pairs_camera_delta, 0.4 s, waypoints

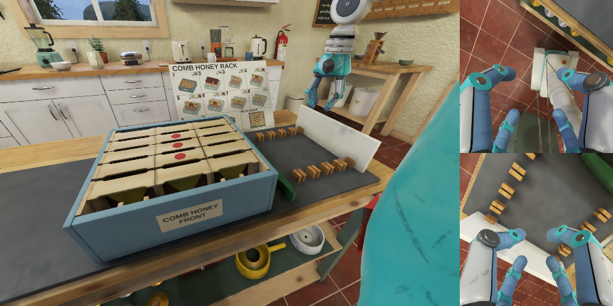R 262 -142 492, 0 82 57, -19 -56 81, 40, tips 0 -27 123, 26 0 123, 0 27 123, -26 0 123. L -355 147 44, 1 83 56, -11 -56 82, 68, tips 0 41 123, 41 0 123, 0 -41 123, -41 0 123. Base. Head -46 34. Camera 358, 0 -83 -56

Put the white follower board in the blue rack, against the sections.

R: position x=+41 y=-13 z=+28 rotation rx=-0.1 ry=+13.7 rz=+9.4 grip=+1 thumb thumb_x=+0 thumb_y=+0 thumb_z=+0 index index_x=+1 index_y=+0 index_z=+0 middle middle_x=+0 middle_y=+0 middle_z=+0 ring ring_x=+0 ring_y=+0 ring_z=+0 | L: grip=+1 thumb thumb_x=+0 thumb_y=+0 thumb_z=+0 index index_x=+0 index_y=+0 index_z=+0 middle middle_x=+0 middle_y=+0 middle_z=+0 ring ring_x=+0 ring_y=+0 ring_z=+0 | base forward=+0 left=+0 turn_left=+0.0
